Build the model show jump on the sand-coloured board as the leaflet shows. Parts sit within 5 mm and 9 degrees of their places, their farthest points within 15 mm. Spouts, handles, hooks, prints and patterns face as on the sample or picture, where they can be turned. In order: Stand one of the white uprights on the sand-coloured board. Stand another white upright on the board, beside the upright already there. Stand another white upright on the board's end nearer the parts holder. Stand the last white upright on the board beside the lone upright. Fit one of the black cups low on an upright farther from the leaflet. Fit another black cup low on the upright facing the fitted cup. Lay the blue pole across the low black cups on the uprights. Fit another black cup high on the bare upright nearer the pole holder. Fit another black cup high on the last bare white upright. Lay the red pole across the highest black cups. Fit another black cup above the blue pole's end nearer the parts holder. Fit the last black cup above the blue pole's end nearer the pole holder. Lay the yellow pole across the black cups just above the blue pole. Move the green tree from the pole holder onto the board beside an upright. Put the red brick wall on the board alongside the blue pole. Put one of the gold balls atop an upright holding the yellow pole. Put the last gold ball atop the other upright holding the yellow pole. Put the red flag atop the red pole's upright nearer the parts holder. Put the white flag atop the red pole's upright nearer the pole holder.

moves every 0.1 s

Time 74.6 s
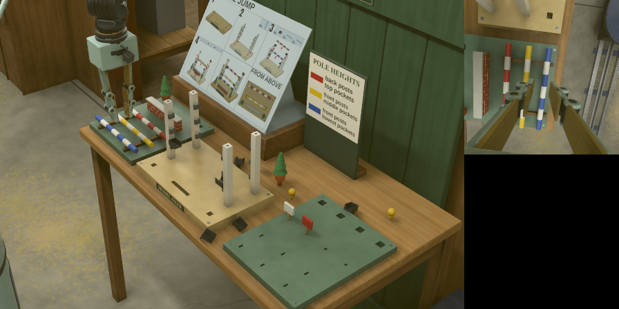C534 R415759687501600499419501442034e394576625

R483522515501499501500
R490513509501499501500
R496505504
R499501501
hold
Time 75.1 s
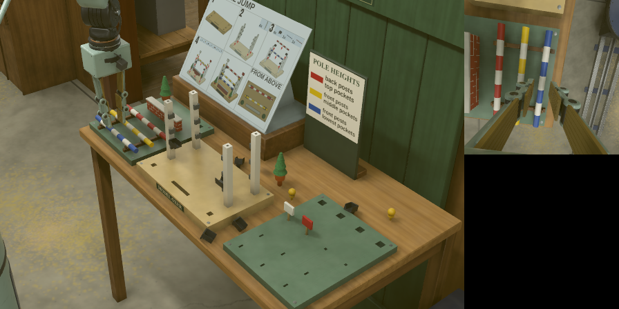C534 R409766691500600499419500441034e392582630

hold
R500506500
R500513500
R500519500
R500521499
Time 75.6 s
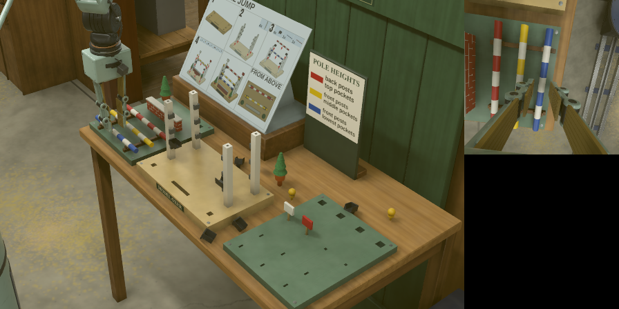C534 R409771691500600500419500441034e393586632

R500518500
R500513500
R500506499
hold
hold
